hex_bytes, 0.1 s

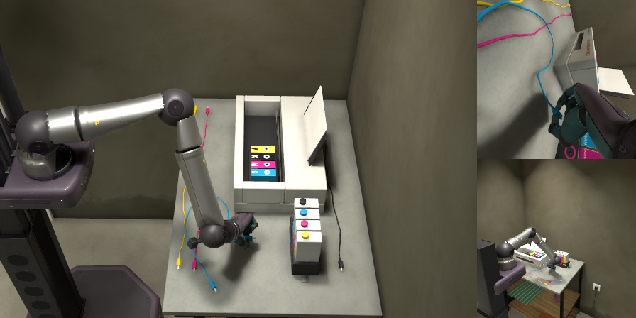R 35 1415 995, 54 84 -2, 3 0 100, 2, tips 18 34 106, 19 57 108, 6 45 62, -10 43 56, -22 42 51. Base. Camera 1448, 0 73 69, 100 0 0

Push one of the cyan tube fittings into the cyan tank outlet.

7F78057FF800800800FFF8007E680D7FF80D80D800800800800800800800800800800800800
